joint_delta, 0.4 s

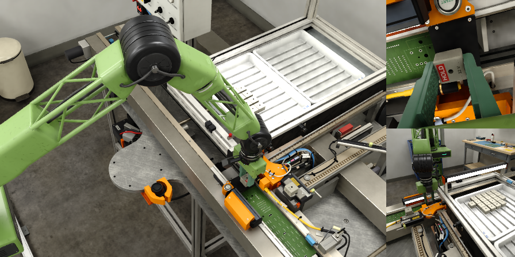R joints 12 52 95 0 32 -18, 902 -185 139, 0 0 -100, -11 99 -1, 32. Torso joints 789. Base. Camera 344 -884 1380, 30 59 -74, 89 -45 0

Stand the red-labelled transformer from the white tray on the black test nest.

R500500500500499500517
